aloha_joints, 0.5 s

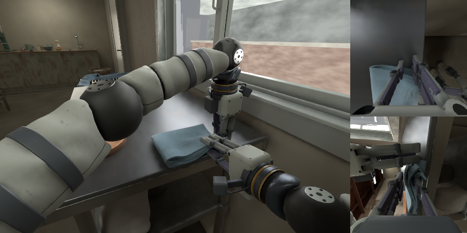R joints 109 33 82 119 2 42 -2, 503 69 35, 71 69 -17, -10 -14 -98, 25. L joints 123 1 95 37 91 96 -9, 576 55 23, 13 -4 -99, -71 -71 -6, 19. Torso joints 391. Head 21 25. Camera 142 32 285, 85 32 -43, 35 -94 0
[2.147, 0.023, 1.660, 0.652, 1.587, 1.679, -0.151, 0.16, 1.900, 0.569, 1.430, 2.076, 0.028, 0.735, -0.035, 0.21, 0.391, 0.360, 0.441]

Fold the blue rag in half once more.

[2.158, -0.001, 1.660, 0.601, 1.588, 1.686, -0.178, 0.16, 1.797, 0.679, 1.450, 2.227, -0.125, 0.808, 0.021, 0.21, 0.391, 0.361, 0.442]
